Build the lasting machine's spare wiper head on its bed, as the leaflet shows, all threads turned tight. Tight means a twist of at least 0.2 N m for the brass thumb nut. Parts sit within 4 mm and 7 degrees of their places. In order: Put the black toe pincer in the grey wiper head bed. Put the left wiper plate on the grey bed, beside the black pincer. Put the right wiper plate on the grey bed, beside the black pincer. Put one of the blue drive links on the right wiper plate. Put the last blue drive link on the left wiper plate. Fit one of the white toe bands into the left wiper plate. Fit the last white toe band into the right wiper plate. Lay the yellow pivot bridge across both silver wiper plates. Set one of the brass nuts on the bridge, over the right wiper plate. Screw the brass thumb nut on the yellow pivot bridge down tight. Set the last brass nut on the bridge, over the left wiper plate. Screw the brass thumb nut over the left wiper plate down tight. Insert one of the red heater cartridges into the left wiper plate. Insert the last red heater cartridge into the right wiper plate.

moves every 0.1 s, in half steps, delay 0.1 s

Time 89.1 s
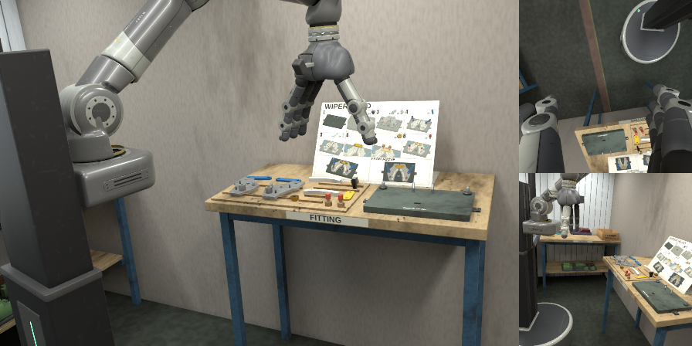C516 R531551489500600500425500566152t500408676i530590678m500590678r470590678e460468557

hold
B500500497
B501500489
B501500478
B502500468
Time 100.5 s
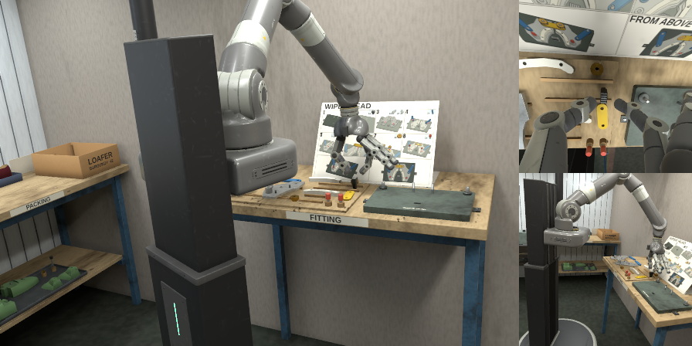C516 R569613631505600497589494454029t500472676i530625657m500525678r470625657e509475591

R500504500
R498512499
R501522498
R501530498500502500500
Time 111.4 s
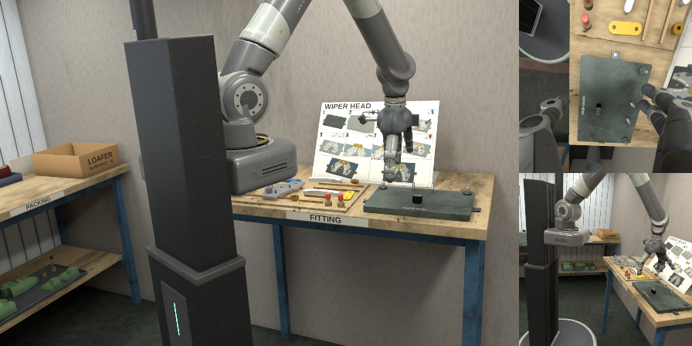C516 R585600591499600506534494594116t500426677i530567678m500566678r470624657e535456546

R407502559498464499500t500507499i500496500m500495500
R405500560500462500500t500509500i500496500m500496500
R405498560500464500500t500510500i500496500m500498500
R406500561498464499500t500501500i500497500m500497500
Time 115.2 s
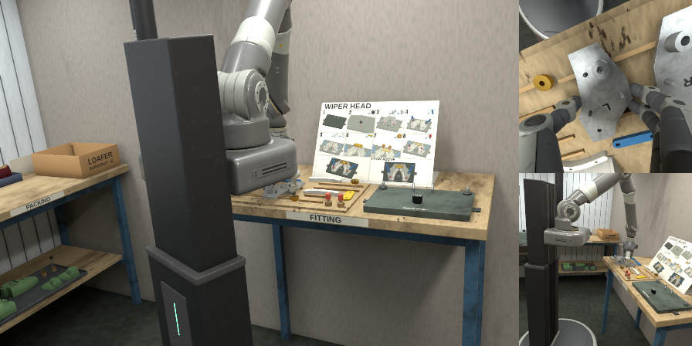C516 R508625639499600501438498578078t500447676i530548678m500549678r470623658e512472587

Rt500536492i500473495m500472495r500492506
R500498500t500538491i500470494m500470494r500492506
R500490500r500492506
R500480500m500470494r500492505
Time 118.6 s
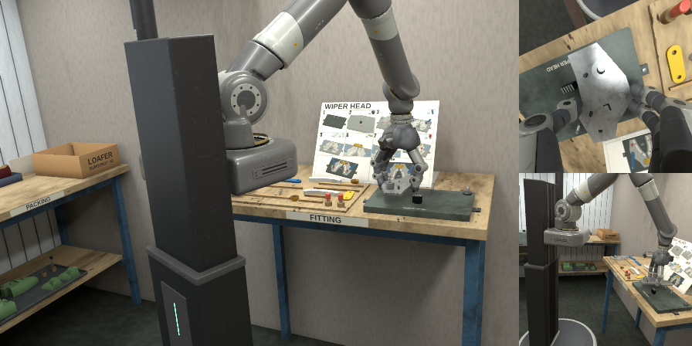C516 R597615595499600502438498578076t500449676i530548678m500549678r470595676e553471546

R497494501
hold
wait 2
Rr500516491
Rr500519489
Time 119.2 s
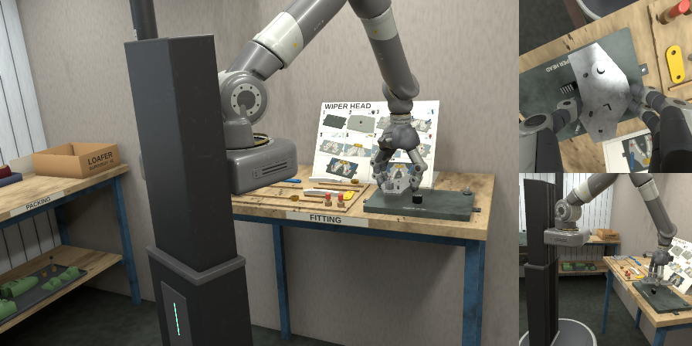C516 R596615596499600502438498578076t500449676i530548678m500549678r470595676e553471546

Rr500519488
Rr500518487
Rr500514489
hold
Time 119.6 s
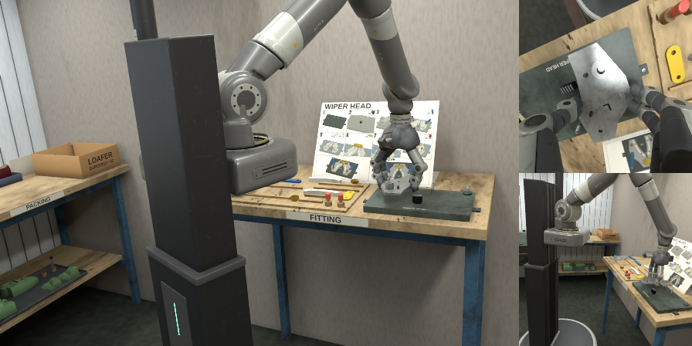C516 R596615596499600502438498578076t500449676i530548678m500549678r470621661e553471546

hold
Rr500502498
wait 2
R500494500499500502500
R500498500498502503500
R500502500
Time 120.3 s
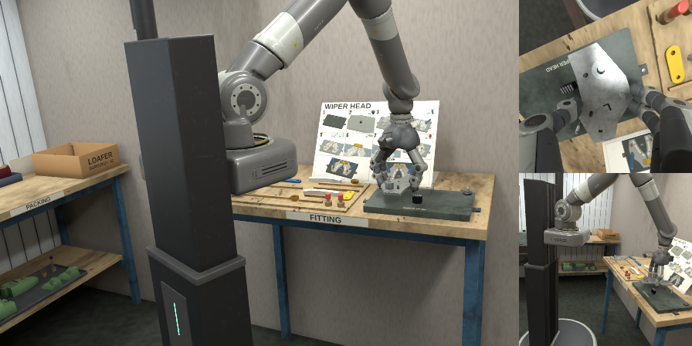C516 R596615596498600501438498579076t500449676i530548678m500549678r470624657e554472547

R500504500
R500502500
R498504499
R498506499
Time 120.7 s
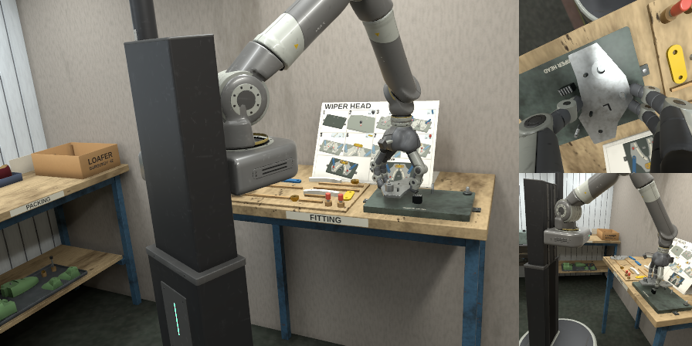C516 R596617596498600501439498579076t500449676i530548678m500549678r470624657e555473547

R500506500
R500504500
R500504500
R498504499
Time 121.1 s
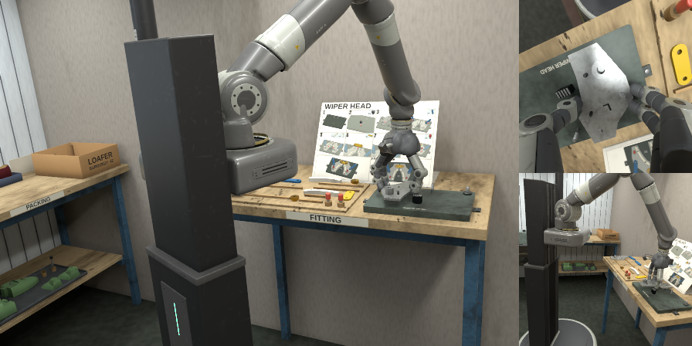C516 R596620596497600501439498579076t500449676i530548678m500549678r470624657e556475548

R498504499
R498504499
R500504500
R500502500
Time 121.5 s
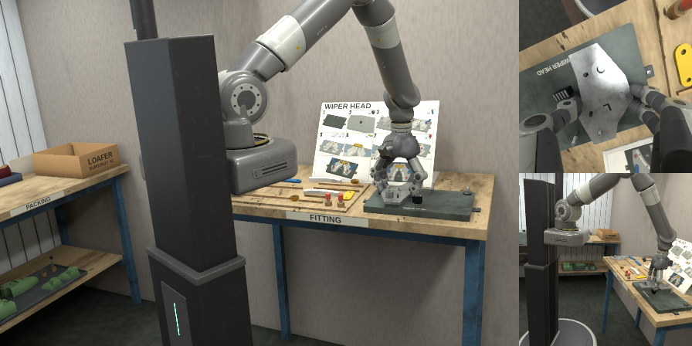C516 R596622596498600501439498579076t500449676i530548678m500549678r470624657e556476548

R500500500
hold
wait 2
R500498500t500529494i500477496m500477496r500502498
Rt500510499i500492499m500492499r500501499
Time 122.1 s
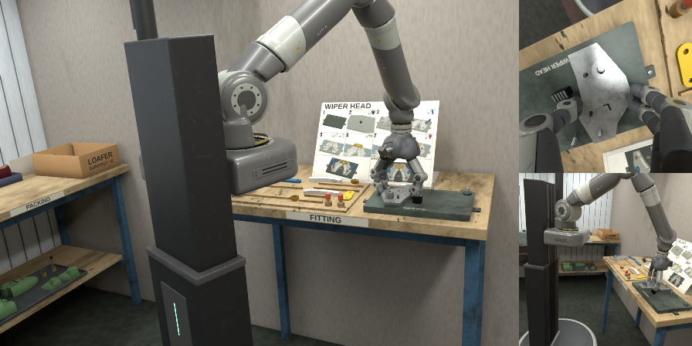C516 R596622596498600501439498579076t500449676i530548678m500549678r470624657e556476549

Rt500499500i500501500m500501500r500501500
Rt500498500i500502500m500502500
Rt500497500i500503500m500503500
Rt500496500i500504500m500504500
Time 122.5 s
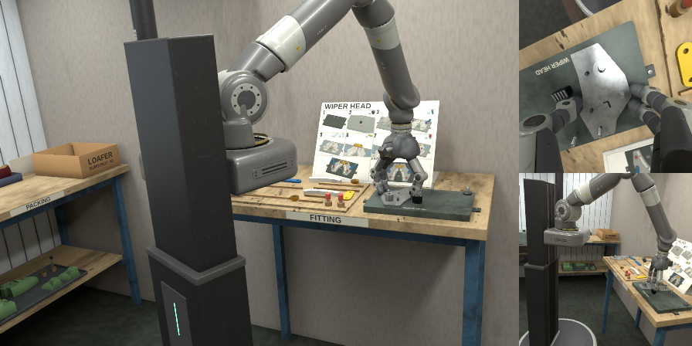C516 R596622596498600501439498579080t500447676i530550678m500551678r470624657e556476549

Rt500494500i500507500m500506500
R498498499t500495500
R498488499
R497474501500502500500
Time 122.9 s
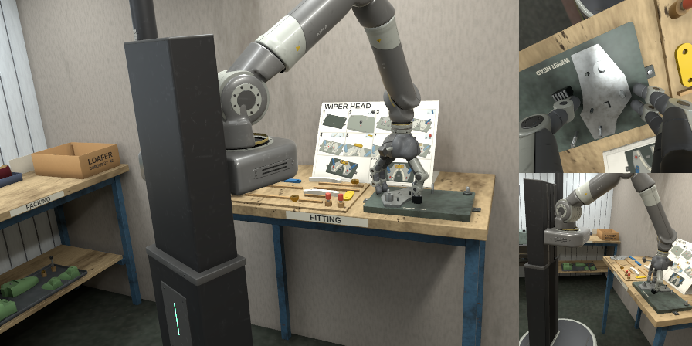C516 R596621595498600501439498579091t500442676i530556678m500556678r470625657e556475548

R487462506
R473456513500506500500
R445468527500518500500
R419486538500532500500
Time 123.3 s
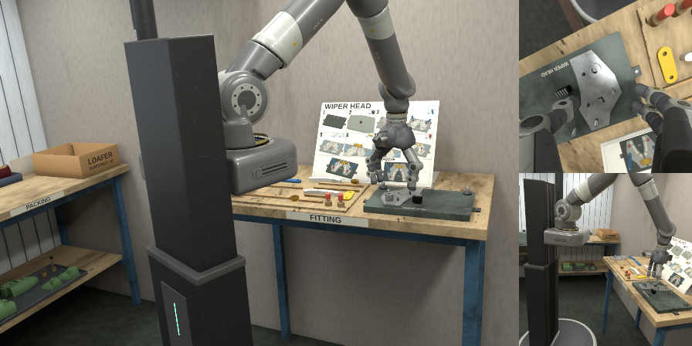C516 R590613599498600501444498583091t500442676i530556678m500556678r470625657e550469549

R407496545500546500500
R408498543500556500500
R412500541499562502500
R414500542500562500500
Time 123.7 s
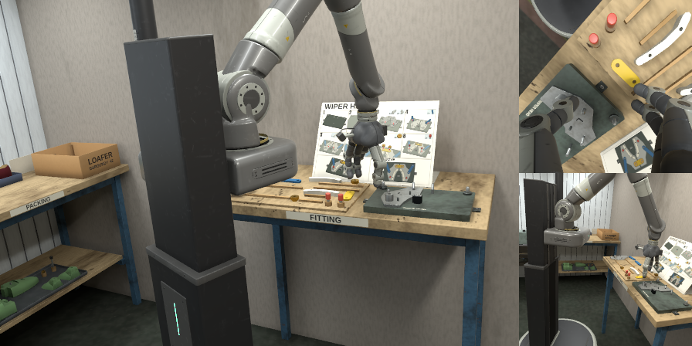C516 R569612608498600502483498598091t500442676i530556678m500557678r470625657e538463559

R412500541500562500500
R412498541500562500500
R412500541500562500500
R412500541500562500500
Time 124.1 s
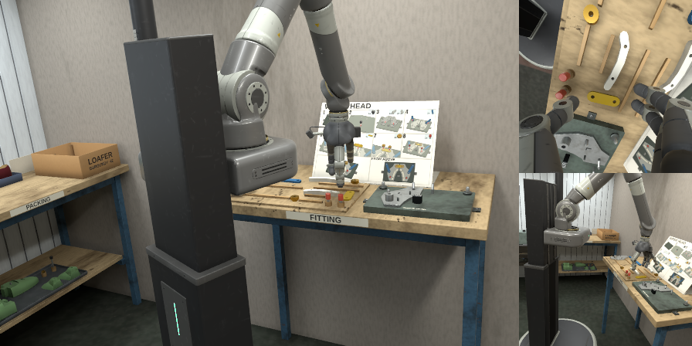C516 R550612617500600502530498595092t500442676i530556678m500557678r470625657e523461569

R414500542500562500500
R412500541500562500500
R412500541500562500500
R414500542500562500500
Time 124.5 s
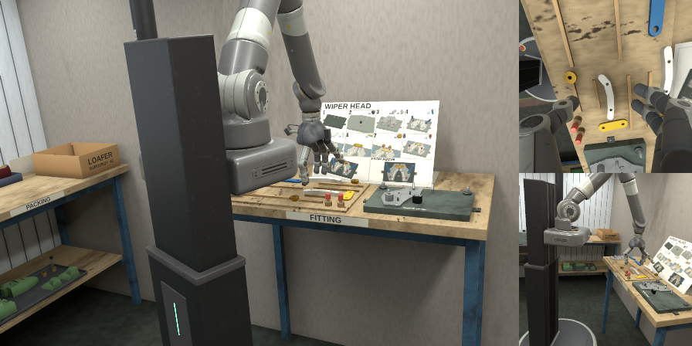C516 R533612625501600502567498574092t500442676i530556678m500557678r470625657e511460575

R413500544500560500500
R412500541500560500500
R412498541500562500500
R414498542500562500500
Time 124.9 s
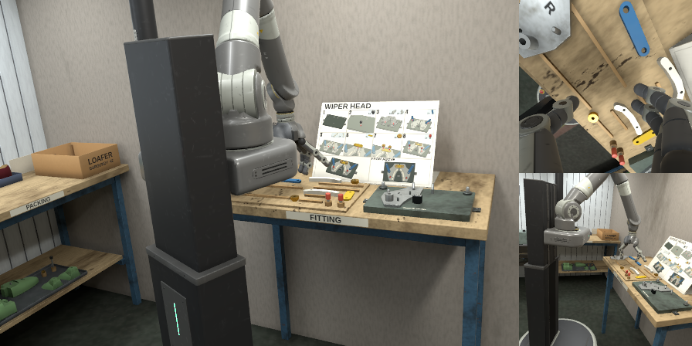C516 R511612636502600501596498529092t500442676i530556678m500557678r470625657e489462583

R414500542500562500500
R414500542500560500500
R409500542500556500500
R409502542500550500500
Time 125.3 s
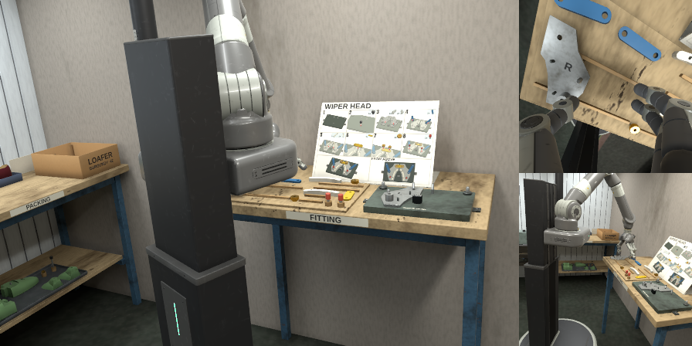C516 R491612645502600499599498483092t500442676i530556678m500557678r470625657e471466586

R421504538500534500500
R437508531502518501500
R462516518502508501500
R483520508
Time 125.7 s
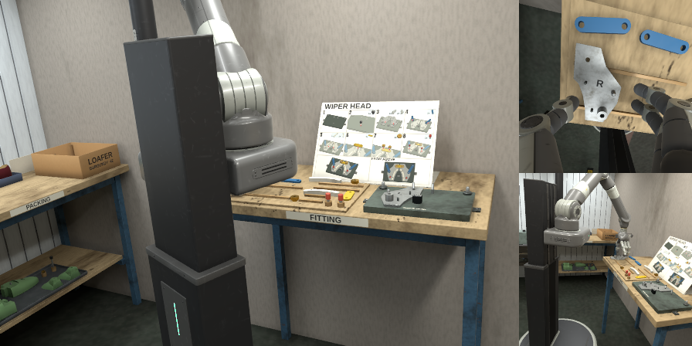C516 R477614652502600499594498466092t500442676i530556678m500557678r470625657e461472588

R493514503
R500504500
hold
hold
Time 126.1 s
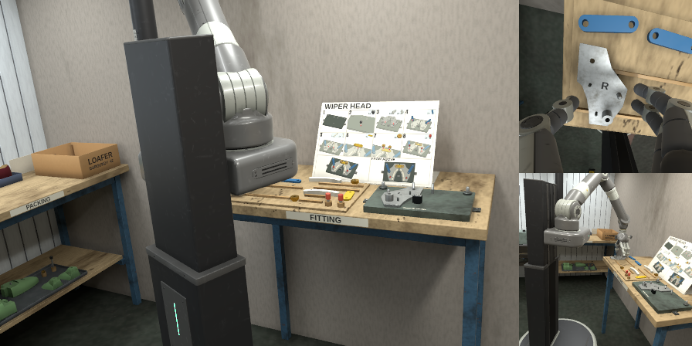C516 R476616652502600499594498466092t500442676i530556678m500557678r470625657e461473589

hold
hold
R501506498t500497500i500502500m500502500
R501514498
R501522498t500498500i500502500
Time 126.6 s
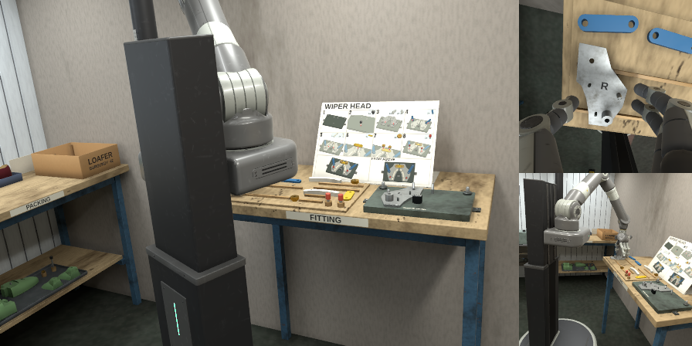C516 R477618652502600499594498466094t500440676i530558678m500558678r470625657e461473590

R501528498
R501526498
R500522500
R500516500
